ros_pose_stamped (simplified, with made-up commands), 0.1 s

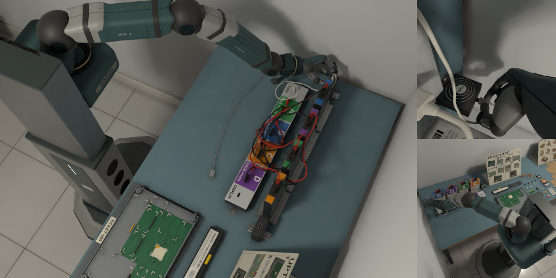R 458 -685 84, -12 -89 -45, 99 -15 5, 1, tips 17 35 106, 18 58 109, 7 45 65. Base. Camera -464 -791 1431, 37 26 -89, 45 -89 -7
pose: {position: {x: 0.4584, y: -0.6850, z: 0.0838}, orientation: {x: 0.655, y: 0.545, z: -0.385, w: 0.356}}
gripper: {position: 0.0010}
thumb: {thumb_x: 0.0171, thumb_y: 0.0351, thumb_z: 0.1064}
index: {index_x: 0.0182, index_y: 0.0575, index_z: 0.1089}
middle: {middle_x: 0.0066, middle_y: 0.0446, middle_z: 0.0650}
base: {forward: 0.0000, left: 0.0000, turn_left: 0.000}

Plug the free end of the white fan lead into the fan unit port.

pose: {position: {x: 0.4584, y: -0.6851, z: 0.0827}, orientation: {x: 0.653, y: 0.547, z: -0.385, w: 0.356}}
gripper: {position: 0.0000}
thumb: {thumb_x: 0.0181, thumb_y: 0.0395, thumb_z: 0.1044}
index: {index_x: 0.0192, index_y: 0.0520, index_z: 0.1054}
middle: {middle_x: 0.0066, middle_y: 0.0446, middle_z: 0.0640}
base: {forward: -0.0001, left: 0.0000, turn_left: 0.000}
